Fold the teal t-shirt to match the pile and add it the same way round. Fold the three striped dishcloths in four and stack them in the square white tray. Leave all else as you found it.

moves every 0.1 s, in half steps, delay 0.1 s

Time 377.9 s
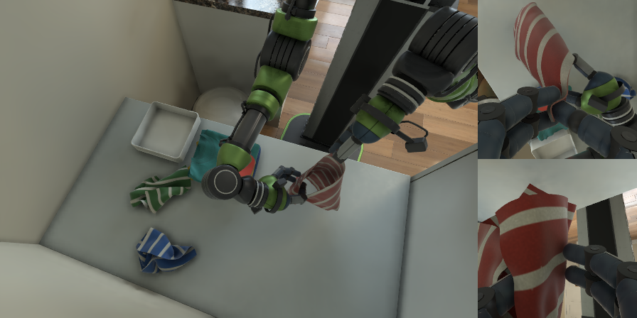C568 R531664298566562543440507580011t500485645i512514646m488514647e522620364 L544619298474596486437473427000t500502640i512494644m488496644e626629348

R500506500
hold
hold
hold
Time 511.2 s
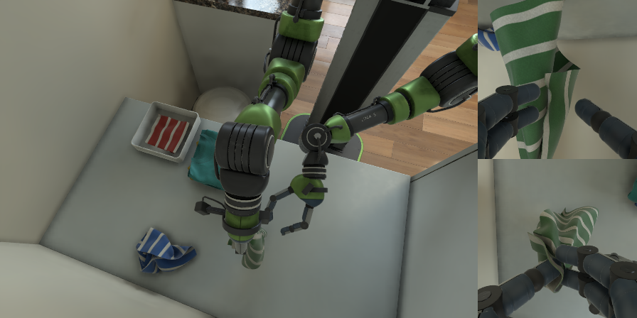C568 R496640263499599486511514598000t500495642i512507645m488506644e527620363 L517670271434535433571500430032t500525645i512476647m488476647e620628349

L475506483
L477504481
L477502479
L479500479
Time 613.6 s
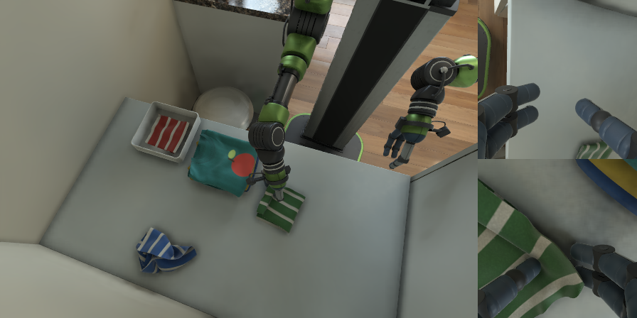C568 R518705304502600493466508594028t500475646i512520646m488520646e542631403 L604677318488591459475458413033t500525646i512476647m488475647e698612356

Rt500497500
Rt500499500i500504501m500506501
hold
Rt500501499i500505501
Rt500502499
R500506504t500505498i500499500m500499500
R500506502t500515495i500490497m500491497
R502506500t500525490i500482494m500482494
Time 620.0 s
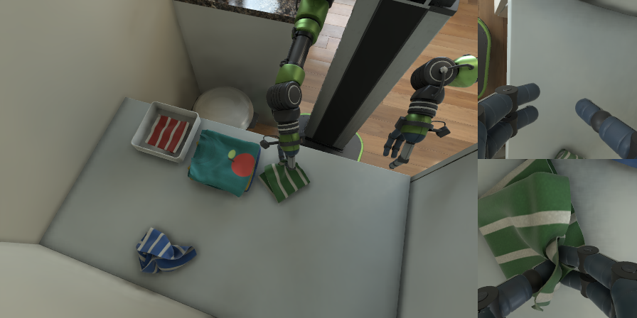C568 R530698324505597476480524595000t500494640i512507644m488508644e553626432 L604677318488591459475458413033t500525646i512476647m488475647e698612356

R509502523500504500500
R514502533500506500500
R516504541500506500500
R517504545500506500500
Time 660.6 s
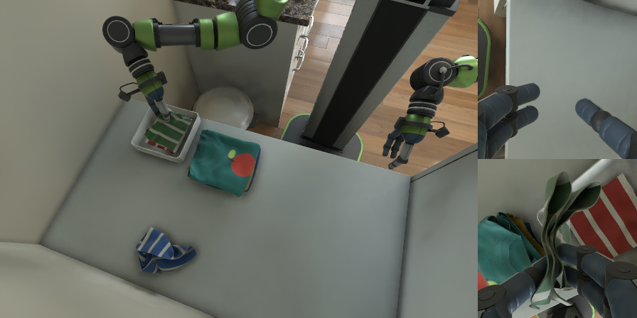C568 R435665351507596472438526574000t500491646i512508648m488507648e505623396 L603677318488591459474458413033t500525646i512476647m488475647e698612355

R498536502506492494500
R498532502506492496500
R494528508506494498500
R491522515
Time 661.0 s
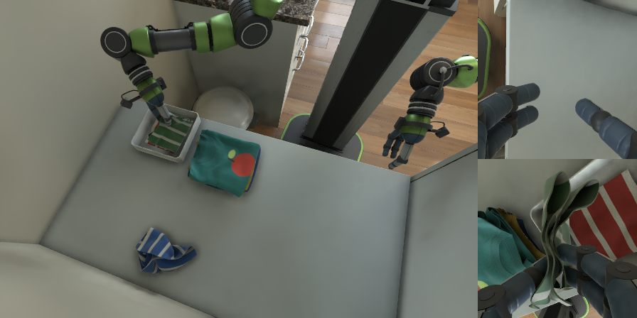C568 R435671351511596475435526572000t500491646i512508648m488507648e502621395 L603677318488591459474458413033t500525646i512476647m488475647e698612355

R485516523504498500500
R482514529504500502500
R480514531506500502500
R480516531
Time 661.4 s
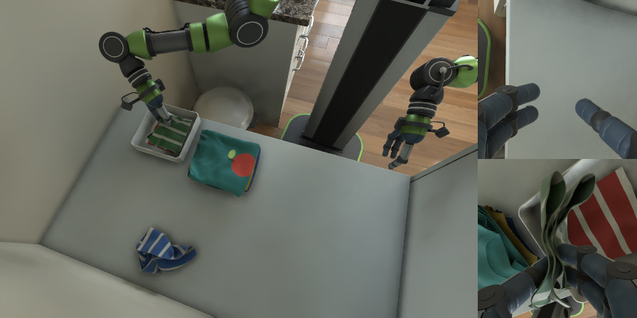C568 R433674353512597478434525571000t500491646i512508648m488507648e499620395 L603677318488591459474458413033t500525646i512476647m488475647e698612355

R480516529506500504500
R482518527508500504500
R481520525510500505500
R483522523510500505500
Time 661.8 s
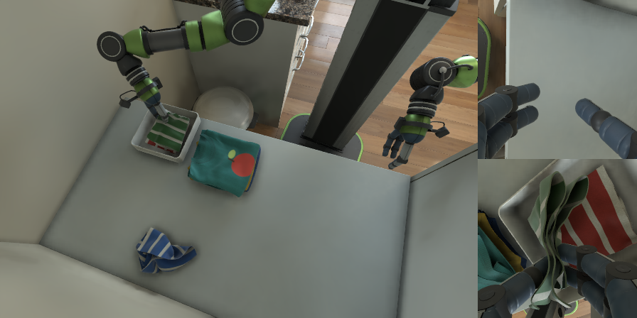C568 R429677358511598481434521572000t500491646i512508648m488507648e496619396 L603677318488591459474458413033t500525646i512476647m488475647e698612355

R481522521510502505500
R483522519510502505500
R483524517512502505500
R487524517512502507500
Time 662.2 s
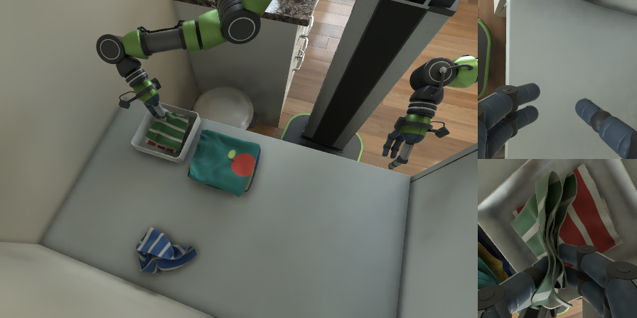C568 R426681361508599486434516573000t500492646i512508648m488507648e494617396 L603677318488591459474458413033t500525646i512476647m488475647e698612355

R489524515513502509500
R491522513513502509500
R491524511513502509500
R491524511515502509500
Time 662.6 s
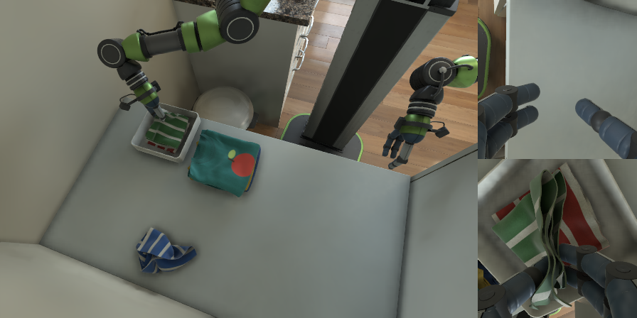C568 R424685364504600493434508575000t500492646i512508648m488507648e494617395 L603677318488591459474458413033t500525646i512476647m488475647e698612355

R491524511515502511500
R492522508515502511500
R494522508515504511500
R494520506513504511500
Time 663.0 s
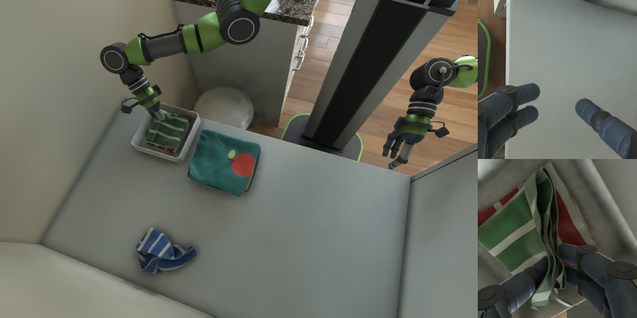C568 R422689365499600500435499576000t500492646i512508648m488507648e494617394 L603677318488591459474458413033t500525646i512476647m488475647e698612355

R494520506513504511500
R494518504513504511500
R496518504513506511500
R496518504513506511500
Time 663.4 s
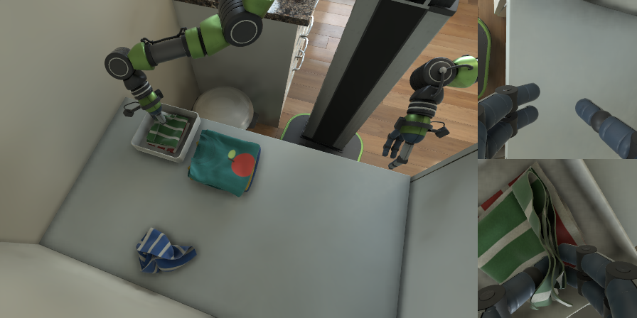C568 R420692366494600507437490577000t500492646i512508648m488507648e496618393 L603677318488591459474458413033t500525646i512476647m488475647e698612355

R498516504513506509500
R498514504513506509500
R498512502511506509500
R500512502510506507500
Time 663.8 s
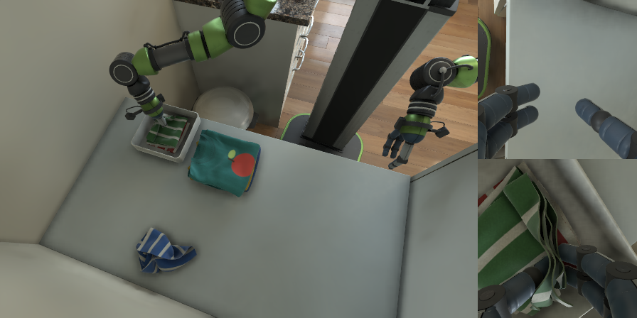C568 R419695367489598514440482578000t500492646i512508648m488507648e497619392 L603677318488591459474458413033t500525646i512476647m488475647e698612355

R500508502508504508500
R500506502
R500504502504502504500
hold
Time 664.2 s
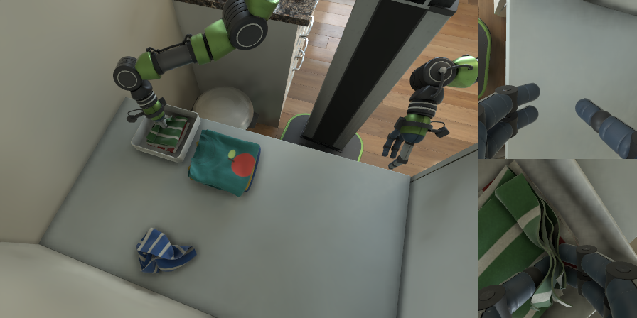C568 R419697367486597520443476578000t500492646i512508648m488507648e498619392 L603677318488591459474458413033t500525646i512476647m488475647e698612355

hold
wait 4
R502496500
hold
hold
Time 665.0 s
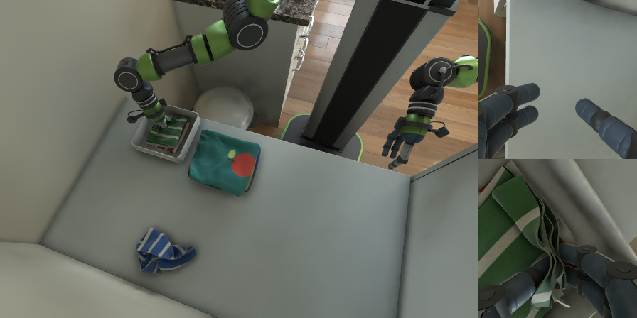C568 R419697367485597521444475578000t500492646i512508648m488507648e498619391 L603677318488591459474458413033t500525646i512476647m488475647e698612355

hold
R502498502
R500498504502500502500t500530482i500476487m500476486
R498496508504502504500t500516491i500488493m500488493
R497496510506502506500t500500498i500501498m500501498
R497496510506504506500t500489500i500510499m500510499
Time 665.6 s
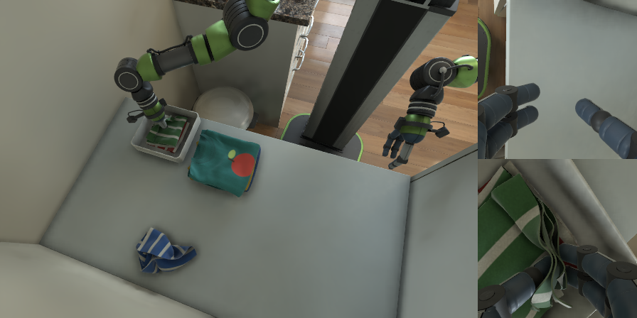C568 R419697367484596522444473578000t500492646i512509647m488508648e499619391 L603677318488591459474458413033t500525646i512476647m488475647e698612355

R497496510508504506500t500493500i500505499m500506499
R497494510508504506500t500486500i500512500m500513500
R497494510508504506500t500494500i500506500m500506500
R497494510508502506500t500491500i500509500m500509500
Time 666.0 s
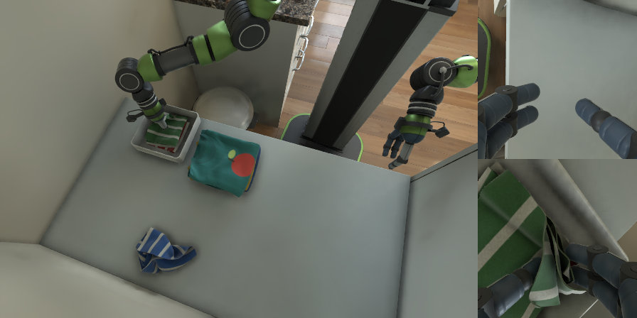C568 R418696369482595526446468578020t500480645i512518646m488518647e500620391 L603677318488591459474458413033t500525646i512476647m488475647e698612355

R497496510508502506500i500506500
R496494508508502506500t500494500i500507500m500507500
R497494510508504506500t500494500i500507500m500507500
R496494508506504506500t500494500i500506500m500506500
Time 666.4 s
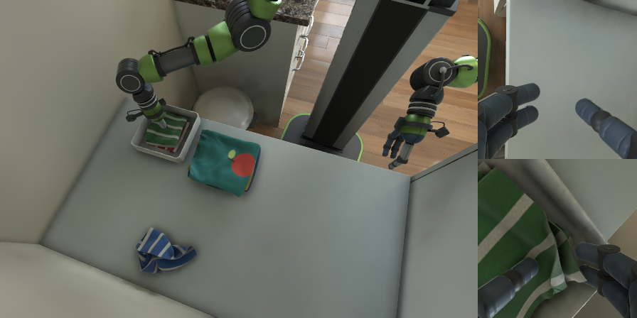C568 R417696370480593531448463577035t500473646i512526646m488526647e500620391 L603677318488591459474458413033t500525646i512476647m488475647e698612355

R498494508506504506500t500496500
hold
hold
hold
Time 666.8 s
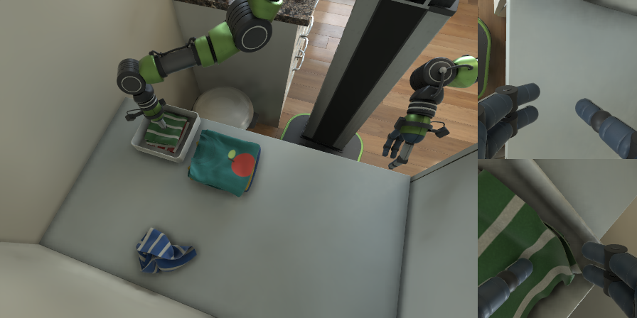C568 R416695371478592534451460577045t500468646i512530646m488530647e501620391 L603677318488591459474458413033t500525646i512476647m488475647e698612355

hold
R498496508t500499500i500501500m500501500
R495490512t500498500i500502500m500502500
R493480518498500498500t500498500
R491468521494500496500i500502500m500502500
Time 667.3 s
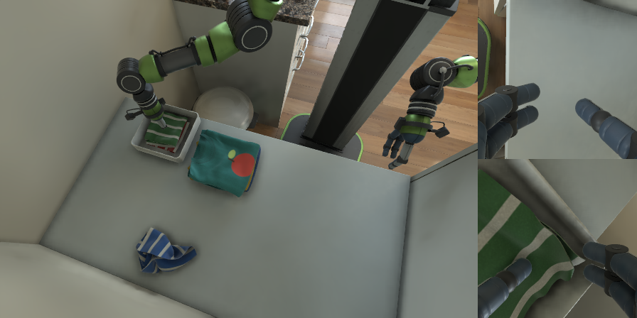C568 R416695372478591534451459577047t500467646i512532646m488532647e501620391 L603677318488591459474458413033t500525646i512476647m488475647e698612355

R493454518488502493500
R497444512481502489500
R498442506479504491500
R502442500480504493500
